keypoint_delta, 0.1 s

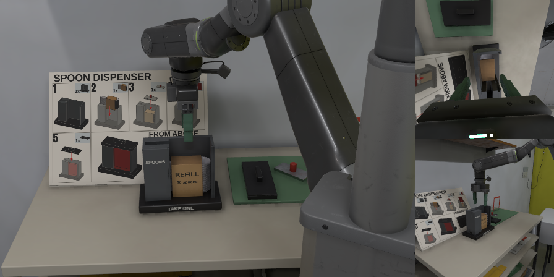R -51 525 1146, 0 100 0, 10 0 -100, 68. Base. Camera 715, 0 43 90, 100 0 0

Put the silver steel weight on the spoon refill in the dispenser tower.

R532485513499501467502501532 B500500500
